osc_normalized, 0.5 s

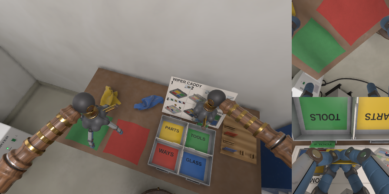R 754 20 157, 0 0 -100, 71 71 0, 1, tips 0 -10 177, 10 -1 177, -1 11 177, -11 1 178. L 486 537 278, 0 0 -100, 2 -100 0, 195, tips 0 110 179, 110 0 179, 0 -110 179, -110 0 179. Base. Camera 315 229 1090, 45 15 -88, 32 -95 0

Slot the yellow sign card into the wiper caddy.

[-0.004, 0.540, -0.005, 0.000, 0.000, 0.000, 1.00, -0.006, 0.000, 0.000, 0.000, 0.007, 0.000, 0.000, 0.000, 0.000, 0.000, 0.000, 0.000, 0.000, 0.000, 0.000, 0.000, 0.000, 0.000, -1.00, 0.000, 0.000, 0.000, 0.000, 0.000, 0.000, 0.000, 0.000, 0.000, 0.000, 0.000, 0.000, 0.000, 0.000, 0.000]
